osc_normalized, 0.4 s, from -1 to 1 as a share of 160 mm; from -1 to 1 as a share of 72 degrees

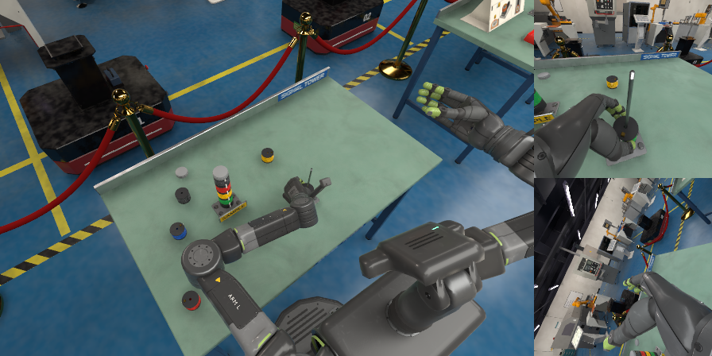R 292 -268 563, 80 59 7, 59 -76 -27, 96, tips 15 -12 123, 21 106 124, 4 106 125, -13 107 122, -28 104 102. L 459 -149 85, 7 -61 -79, -99 -11 0, 42, tips 15 -18 124, 24 -75 126, 6 -75 125, -10 -41 58, -21 -41 52. Base. Camera 78 272 970, 47 -31 -83, -54 -84 1

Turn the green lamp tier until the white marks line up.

[-0.001, -0.002, 0.000, 0.000, 0.000, 0.000, -1.00, 0.000, 0.000, 0.000, 0.000, 0.000, 0.000, 0.000, 0.000, 0.000, 0.000, 0.000, 0.000, 0.000, 0.000, 0.000, -0.013, 0.000, 0.001, -0.005, -0.001, 0.230, 0.44, 0.004, -0.026, -0.006, -0.001, 0.011, -0.004, 0.001, 0.018, 0.001, -0.001, -0.013, -0.005, 0.000, 0.000, 0.000, 0.000, 0.000, 0.000]
